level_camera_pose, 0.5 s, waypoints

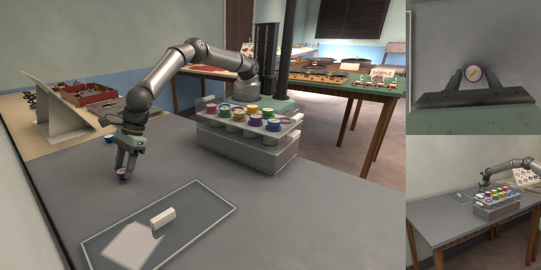R -263 377 551, -30 90 -30, -71 0 70, 55. Base. Camera 405, -2 43 90, 100 4 0
R434594388470590470429500570055 B500500500

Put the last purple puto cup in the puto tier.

R434592388470590470429500570038
